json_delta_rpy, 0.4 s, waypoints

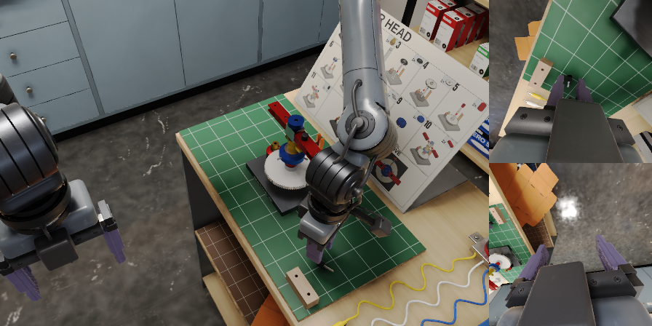R 313 -168 1127, 0 0 -100, 0 -100 0, 94. L 338 209 903, 1 1 -100, -39 92 0, 27. Base. Camera 644 -109 1619, -58 31 -75, 48 88 0

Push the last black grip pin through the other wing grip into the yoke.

{"right": {"position": {"x": 0.1, "y": 0.1, "z": 0.0}}, "left": {"position": {"x": 0.9, "y": -1.0, "z": -40.7}, "rotation": {"roll": 0.0, "pitch": 0.0, "yaw": 3.0}}, "base": {"forward": -0.1, "left": 0.1, "turn_left": 0.0}}
